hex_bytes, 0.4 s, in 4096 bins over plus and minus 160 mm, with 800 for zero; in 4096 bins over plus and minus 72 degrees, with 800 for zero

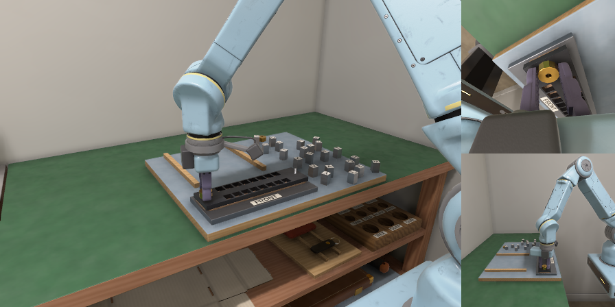R -47 301 553, 0 100 0, -22 0 98, 25. Camera 363, 0 37 93, 100 0 0

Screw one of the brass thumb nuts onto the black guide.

87283E8027FD804D47BD8
